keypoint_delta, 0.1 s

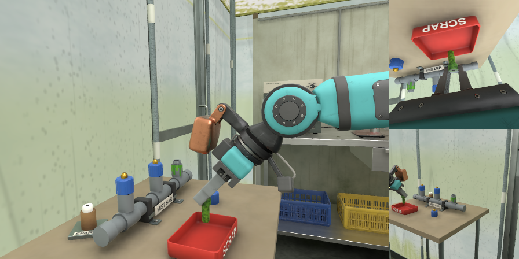R 13 177 473, -65 72 24, -34 0 -94, 20. Camera 277, 0 10 99, 100 3 0

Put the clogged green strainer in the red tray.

R500502500497501491503501510
